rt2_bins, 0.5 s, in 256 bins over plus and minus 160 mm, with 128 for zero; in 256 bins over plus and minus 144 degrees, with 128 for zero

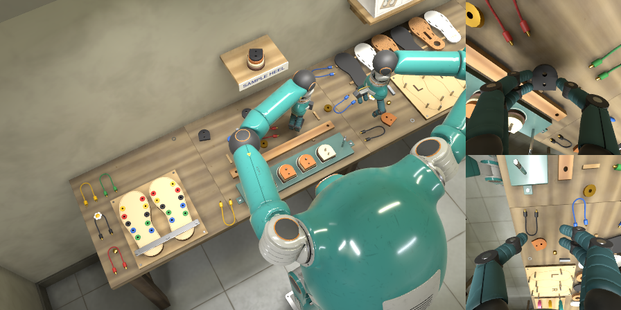R 380 -300 143, 0 -1 -100, 100 0 0, 50, tips 0 -34 145, 12 33 147, -12 33 146. L 493 -96 51, -1 2 -100, 63 -78 -2, 37, tips 0 29 145, 12 -25 146, -12 -24 146. Base. Camera -216 453 1475, 44 -17 -88, -46 -88 -6

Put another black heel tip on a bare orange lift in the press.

0 128 128 128 128 128 128 152 128 128 128 128 128 128 128 128 128 34 159 154 128 128 104 211 128 130 129 128 127 128 128 127 129 128 128 128
